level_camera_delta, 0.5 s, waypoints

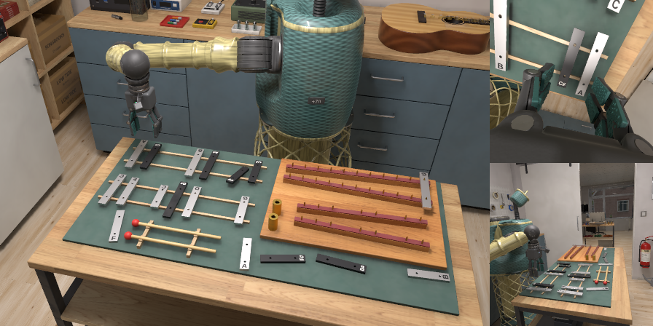R -317 863 1294, 2 100 0, -98 2 19, 64. Base. Camera 977, 0 61 79, 100 -1 0

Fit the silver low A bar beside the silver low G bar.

R466510510501500501500 B500500500
